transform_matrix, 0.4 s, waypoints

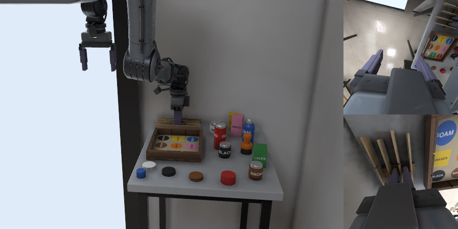R 451 -294 31, 0 -1 -100, -100 3 0, 16. L 320 -21 288, 0 0 -100, 0 -100 0, 94. Base. Camera -831 -408 555, 93 10 -35, 11 -99 0
right matrix: -0.027 -1.000 -0.002 0.451 -1.000 0.027 -0.006 -0.294 0.006 0.002 -1.000 0.031; gripper: 0.016
left matrix: 1.000 0.000 0.000 0.320 0.000 -1.000 0.001 -0.021 0.000 -0.001 -1.000 0.288; gripper: 0.094
base: 0.000 0.000 0.000

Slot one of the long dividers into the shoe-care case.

right matrix: -0.026 -1.000 -0.001 0.451 -1.000 0.026 -0.006 -0.294 0.006 0.001 -1.000 0.029; gripper: 0.000
left matrix: 1.000 0.000 0.000 0.320 0.000 -1.000 0.000 -0.021 0.000 0.000 -1.000 0.288
